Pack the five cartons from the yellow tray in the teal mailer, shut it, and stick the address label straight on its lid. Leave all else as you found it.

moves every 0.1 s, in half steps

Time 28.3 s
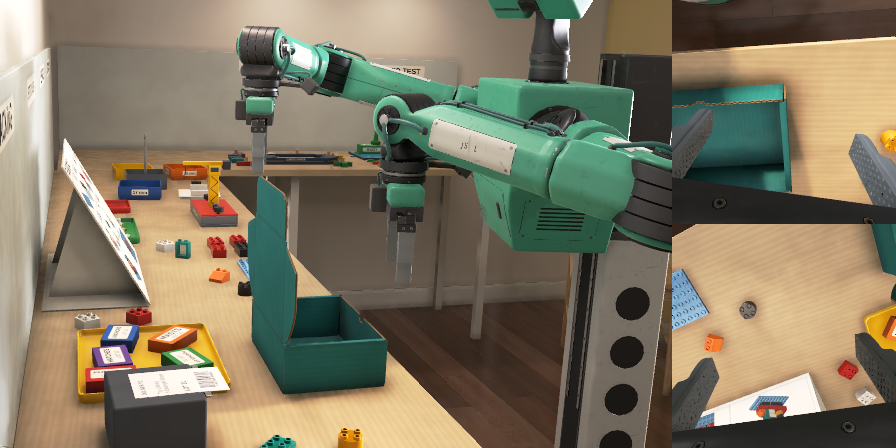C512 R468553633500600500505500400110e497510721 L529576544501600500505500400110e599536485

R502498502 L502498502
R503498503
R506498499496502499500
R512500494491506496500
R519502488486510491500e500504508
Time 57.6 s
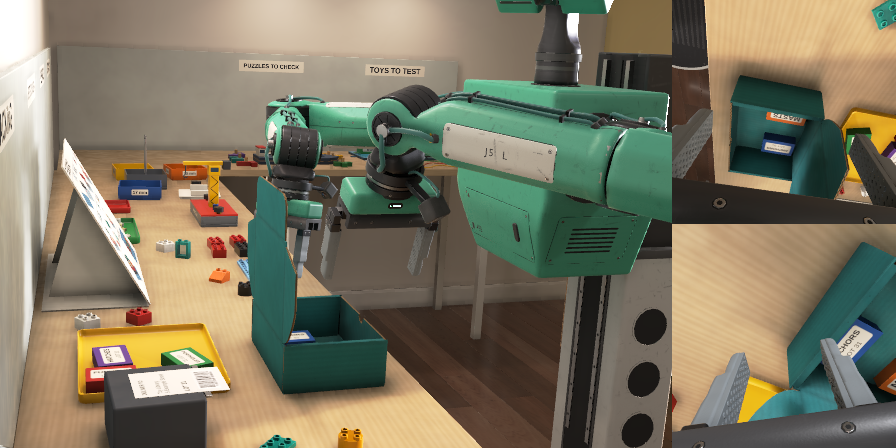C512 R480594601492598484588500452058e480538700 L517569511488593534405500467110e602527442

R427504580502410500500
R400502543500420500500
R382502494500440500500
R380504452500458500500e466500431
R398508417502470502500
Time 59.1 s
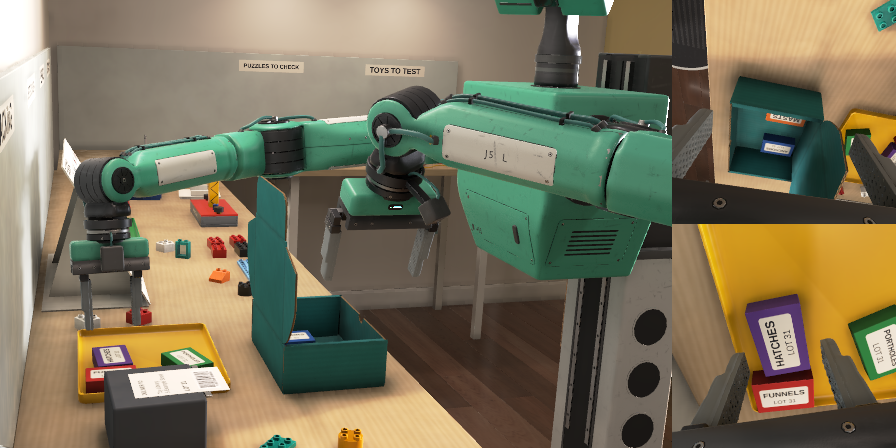C512 R422603548507598484593499537058e477544631 L517569511488593534405500467110e602527442

R498500483
hold
hold
R502498502500500502500
hold
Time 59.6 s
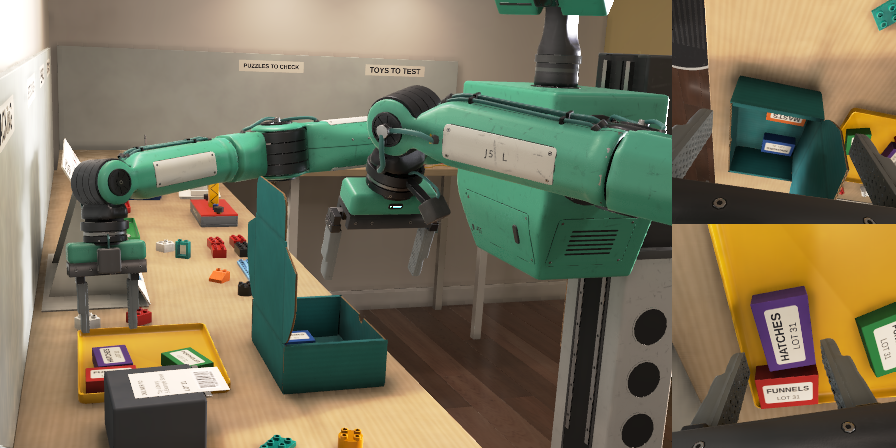C512 R421603547506598484593500537058e479544627 L517569511488593534405500467110e602527442

R503502503
R506514501
R506528501
R507542497
R507550495
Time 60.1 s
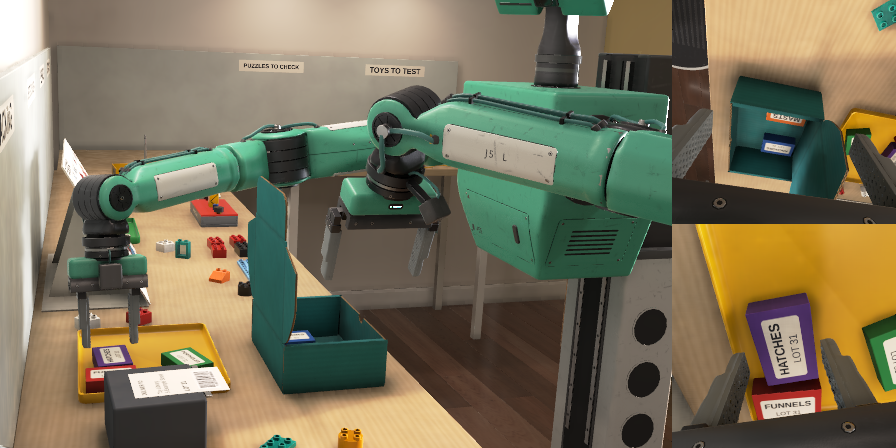C512 R422611547506598484593500537058e480547626 L517569511488593534405500467110e602527442

R507544495
R504528499500500500496
R504514501
R503504503500500502496
hold
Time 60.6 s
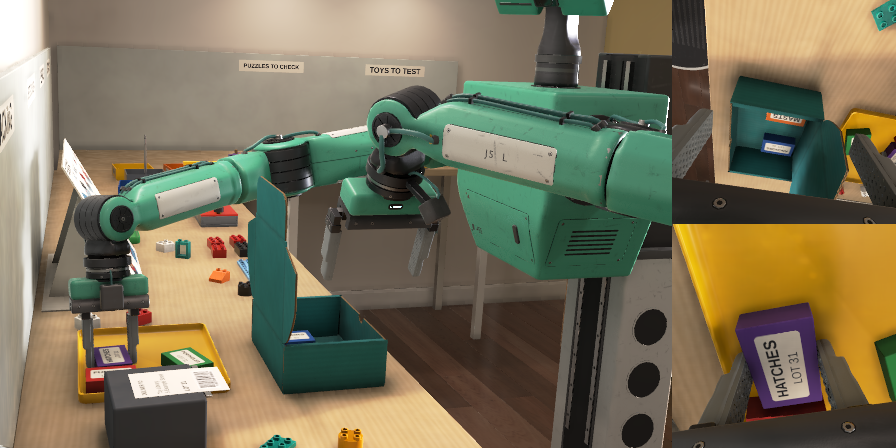C512 R422617546506599484593501537050e481551624 L517569511488593534405500467110e602527442

R503498505500500500496
hold
R502498502500500500496
R502498502500500500505
hold
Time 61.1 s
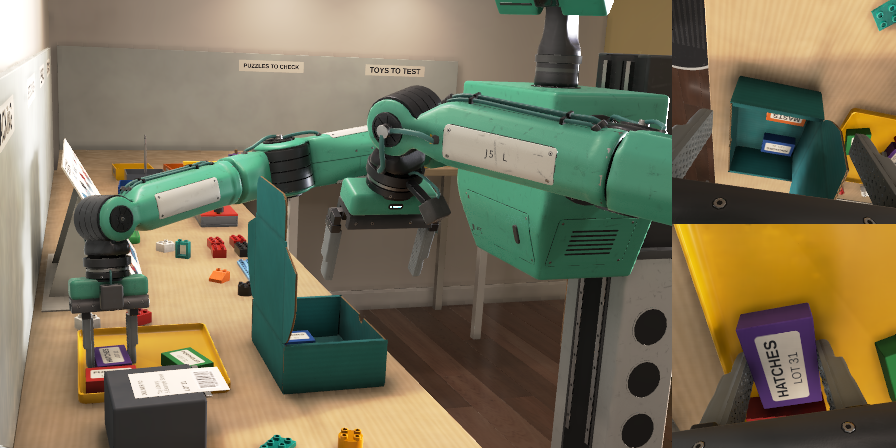C512 R422616546506599484593500537049e481551624 L517569511488593534405500467110e602527442

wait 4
R505496505
hold
hold
hold
R503494503
